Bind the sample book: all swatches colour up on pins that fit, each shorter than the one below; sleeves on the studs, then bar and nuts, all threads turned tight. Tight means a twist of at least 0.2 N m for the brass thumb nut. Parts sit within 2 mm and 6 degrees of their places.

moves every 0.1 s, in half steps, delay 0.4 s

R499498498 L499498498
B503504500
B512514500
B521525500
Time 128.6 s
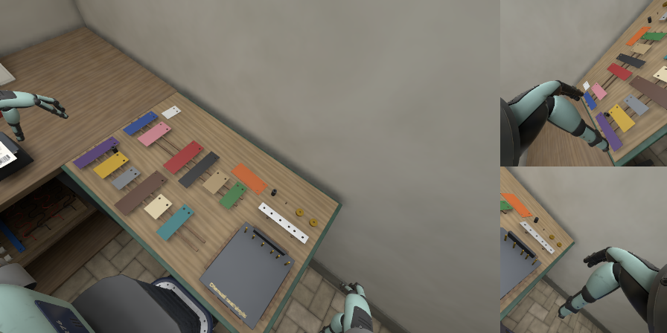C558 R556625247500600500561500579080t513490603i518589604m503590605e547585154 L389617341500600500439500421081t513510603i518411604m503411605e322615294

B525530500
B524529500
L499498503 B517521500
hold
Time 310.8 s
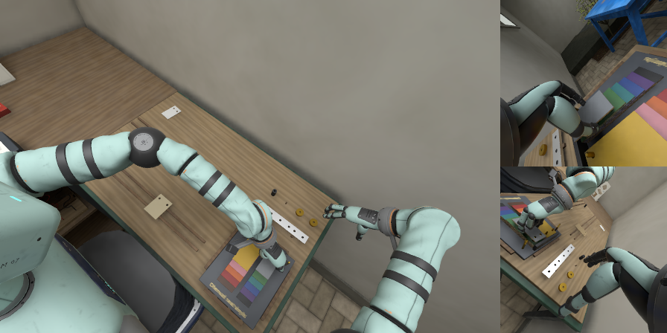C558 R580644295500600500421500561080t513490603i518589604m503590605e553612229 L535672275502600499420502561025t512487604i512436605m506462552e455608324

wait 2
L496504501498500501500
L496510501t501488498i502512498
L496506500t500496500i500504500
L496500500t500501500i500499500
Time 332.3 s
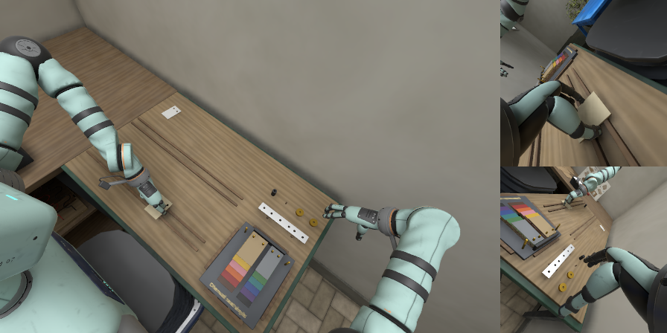C558 R580644295500600500421500561080t513490603i518589604m503590605e553612229 L446681317501600499421501561033t513492604i513429605m506464558e384592368

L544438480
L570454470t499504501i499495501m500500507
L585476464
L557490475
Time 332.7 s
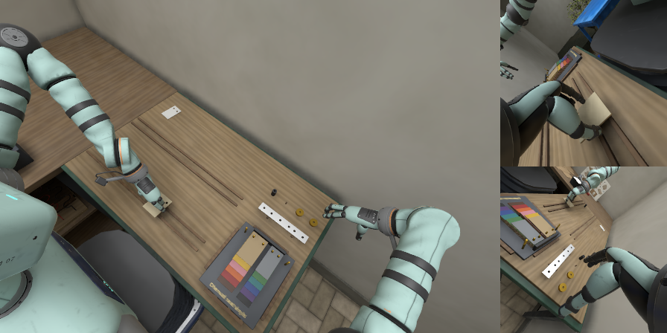C558 R580644295500600500421500561080t513490603i518589604m503590605e553612229 L447674317501600499421502561023t513486604i513437605m506464556e384584366

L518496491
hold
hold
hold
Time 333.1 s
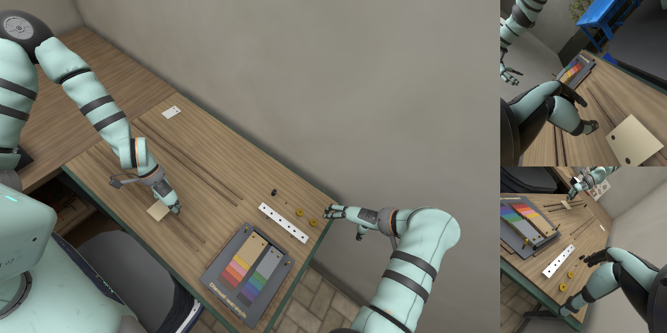C558 R580644295500600500421500561080t513490603i518589604m503590605e553612229 L462666310500600499421501562020t513483604i513437605m506464561e399574359

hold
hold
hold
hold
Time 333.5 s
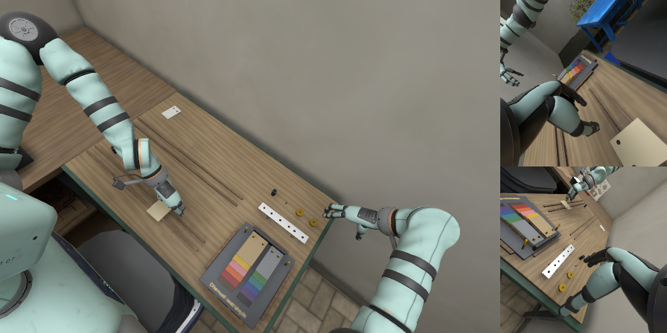C558 R580643295500600500421500561080t513490603i518589604m503590605e553612229 L463665310501600499421501561023t512485605i513436605m506464562e401574359

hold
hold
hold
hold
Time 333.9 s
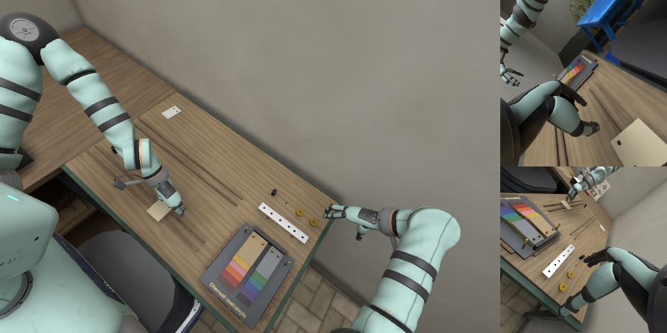C558 R580644295500600500421500561080t513490603i518589604m503590605e553612229 L463666310501600499421501562023t512485605i513436605m506464562e401574359

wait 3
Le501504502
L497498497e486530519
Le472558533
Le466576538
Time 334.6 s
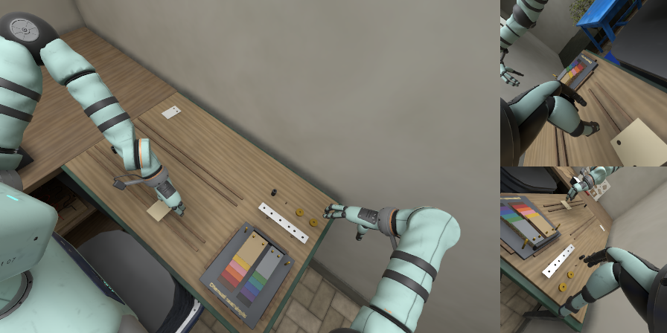C558 R580644295500600500421500561080t513490603i518589604m503590605e553612229 L463666310501600499421501562023t512485605i513436605m506464562e401574359

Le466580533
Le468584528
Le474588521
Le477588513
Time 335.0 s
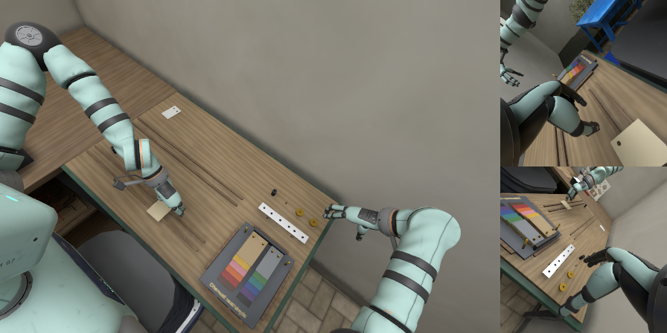C558 R580644295500600500421500561080t513490603i518589604m503590605e553612229 L463666310501600499421501562023t512485605i513436605m506464562e398580363

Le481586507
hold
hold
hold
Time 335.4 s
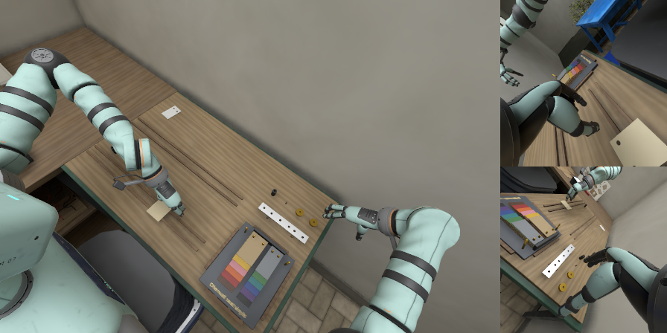C558 R580644295500600500421500561080t513490603i518589604m503590605e553612229 L463666310501600499421501562023t512485605i513436605m506464562e391598369

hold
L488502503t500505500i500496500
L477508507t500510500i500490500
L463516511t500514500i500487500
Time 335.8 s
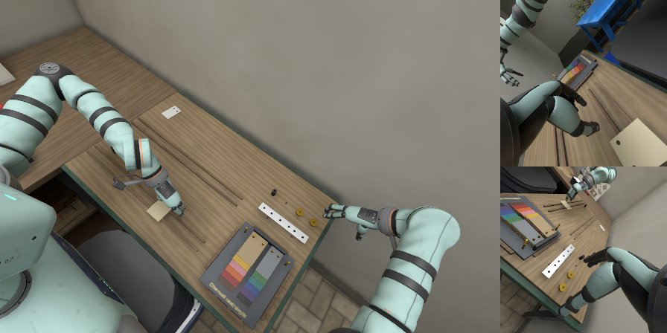C558 R580644295500600500421500561080t513490603i518589604m503590605e553612229 L463666310501600499421501562023t512485605i513436605m506464562e389609370

L454522514500498500500
L452524515
L454524514i500498500
L463518511
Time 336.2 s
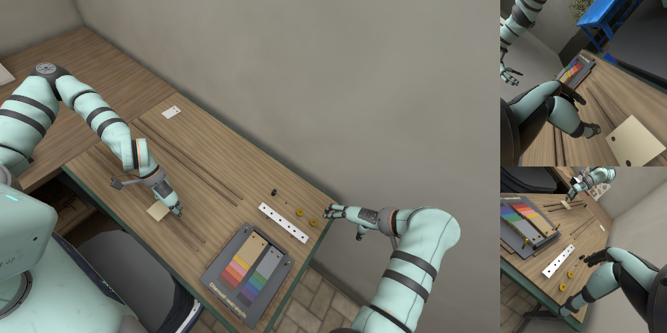C558 R580644295500600500421500561080t513490603i518589604m503590605e553612229 L460667311501600499421502562032t512491605i513430605m506464562e386610370

L477510507
L488504503
hold
hold
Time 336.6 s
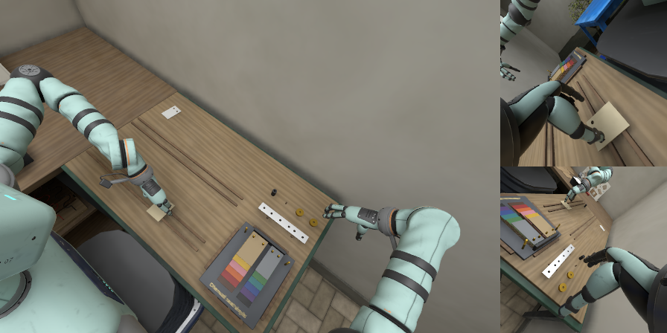C558 R580644295500600500421500561080t513490603i518589604m503590605e553612229 L450673314501600499421502561044t512500605i513422605m506464562e374612370

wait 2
L497508499
L497518499
L497522499
L497522499502498499500
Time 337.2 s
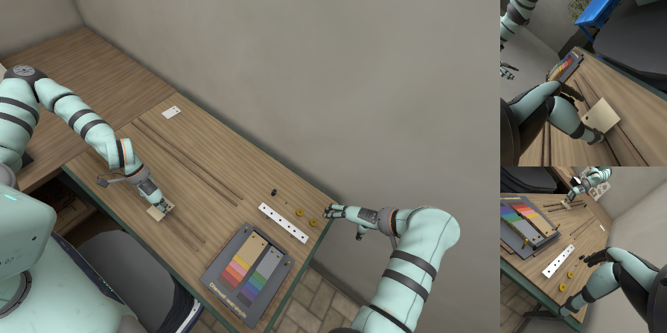C558 R580644295500600500421500561080t513490603i518589604m503590605e553612229 L449674315501600499421501561045t512500605i513422605m506464562e371612369

L497520499
L497516499
hold
L499500498
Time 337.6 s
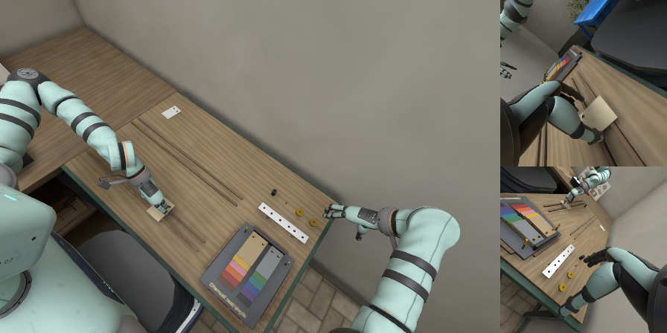C558 R580644295500600500421500561080t513490603i518589604m503590605e553612229 L448678315501600499421501561045t512500605i513422605m506464562e371615369

hold
Lt500498500i500502500
Lt500492500i500508500
Lt500489500i500512500
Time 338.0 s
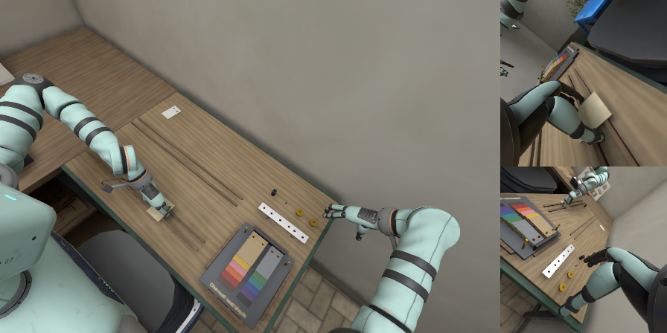C558 R580644295500600500421500561080t513490603i518589604m503590605e553612229 L448681315501600500420501560045t512500605i513422605m506464562e371618369

Lt500489500i500511500
Lt500499500i500501500
Lt501494500i501506500m500500499
Lt501488499i501512499m500500497
Lt501486499i501514499
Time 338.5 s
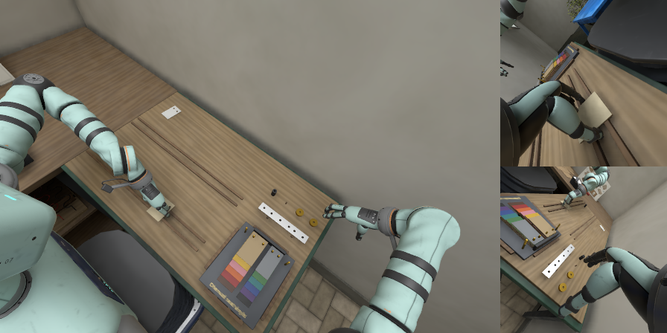C558 R580644295500600500421500561080t513490603i518589604m503590605e553612229 L448682315501600500420501560036t512495605i513428605m506464562e371618369

Lt500484499i501516498m500500497
L498496501i501517498m500500497
L497492499
L497484499m500500497
L499470498
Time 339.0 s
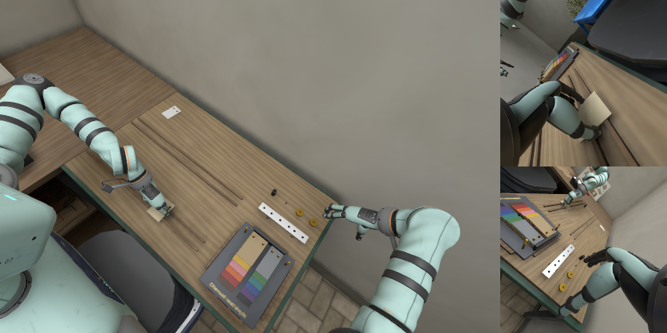C558 R580644295500600500421500561080t513490603i518589604m503590605e553612229 L448682315501600500420501560034t513493604i513429605m506464560e371618369

L503456497
L518444491m500500498
L540438482
L567454473
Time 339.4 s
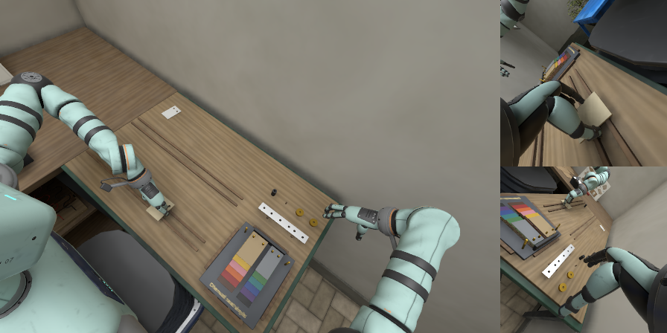C558 R580644295500600500421500561080t513490603i518589604m503590605e553612229 L448679315501600500420501560034t512493605i512430605m506464556e371617369

L587474465m500499498
L595484462
L596486461
L596488459
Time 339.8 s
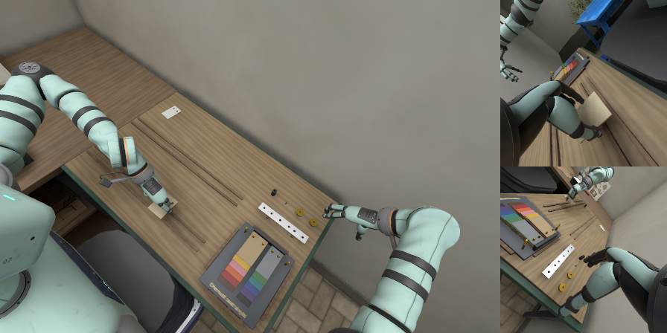C558 R580644295500600500421500561080t513490603i518589604m503590605e553612229 L455668313501600500420501560034t512493605i512430605m506464554e377610370

L594488460
L595488462
L595488464
L595488464499502498500
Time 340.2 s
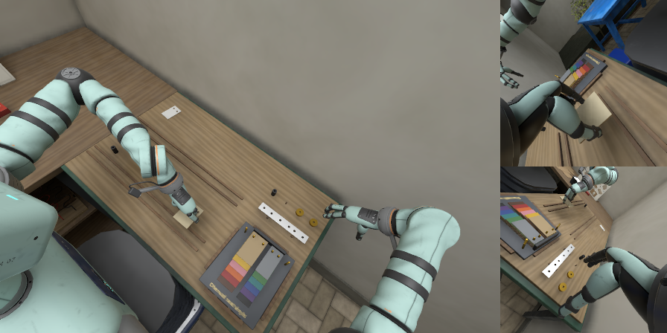C558 R580644295500600500421500561080t513490603i518589604m503590605e553612229 L476665305500600500420500560034t512493605i512430605m506463553e401610368

L595488462
L595490462500500496500
L592490465
L572502471
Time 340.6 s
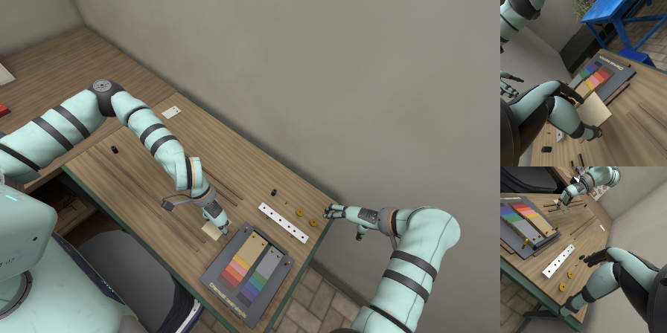C558 R580644295500600500421500561080t513490603i518589604m503590605e553612229 L498663296500600500420500561034t512493605i512430605m506463553e422610360

L552516479
L527526491
L506532500
L496534501
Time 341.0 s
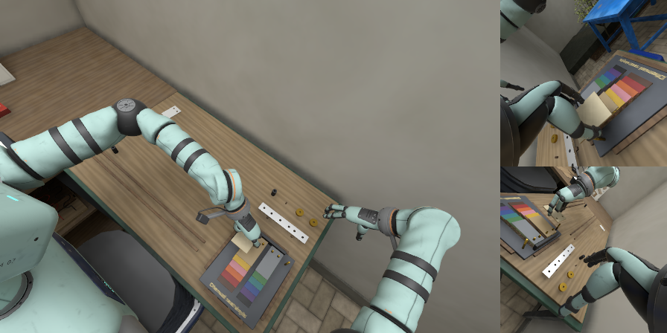C558 R580644295500600500421500561080t513490603i518589604m503590605e553612229 L519661288500600500421500561034t512493605i512430605m506463553e439611347

L496528501
L497514499
L497504499
hold
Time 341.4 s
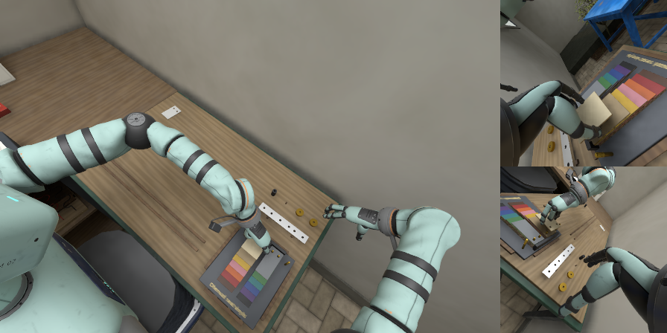C558 R580644295500600500421500561080t513490603i518589604m503590605e553612229 L524668286501600500421501561034t512493605i512430605m506463553e444615341

hold
hold
hold
hold
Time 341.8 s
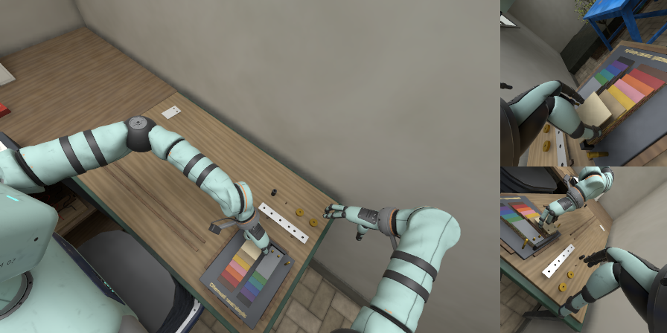C558 R580644295500600500421500561080t513490603i518589604m503590605e553612229 L524671286501600500421501561034t512493605i512430605m506463553e444618341

hold
hold
L496496500
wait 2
L496498500
L496502500501500502500
L496504500
L497502499
L497502499
L497502499
hold
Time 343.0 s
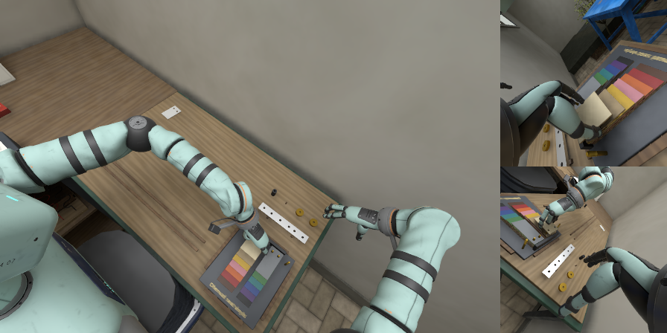C558 R580644295500600500421500561080t513490603i518589604m503590605e553612229 L524671287501600500421501561034t512493605i512430605m506463553e444618341

hold
hold
hold
hold
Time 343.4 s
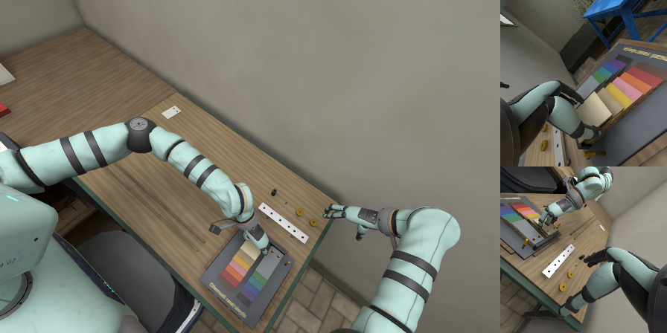C558 R580644295500600500421500561080t513490603i518589604m503590605e553612229 L524673287500600500421500561034t512493605i512430605m506463553e444619340

L496502500
L496506500502498499500t500488499i502512499
Lt500496500i501504500
Lt500501500i500499500
Lt500501500i499499500
Lt500502500i499498500
Lt500502500i499498500
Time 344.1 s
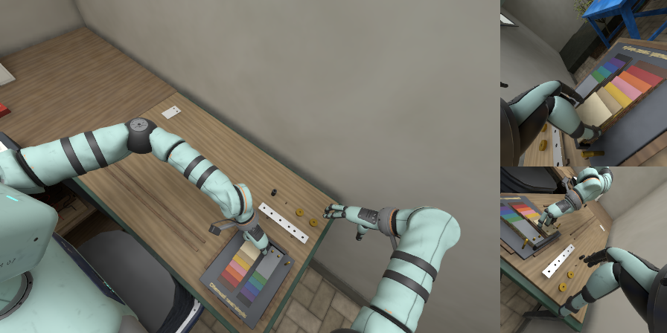C558 R580644295500600500421500561080t513490603i518589604m503590605e553612229 L524674287501600500420500561034t512493605i512430605m506463553e444619340

Lt501503500i500497500
Li500497500m500500501
Lt501501500m500501505
Lm500502506
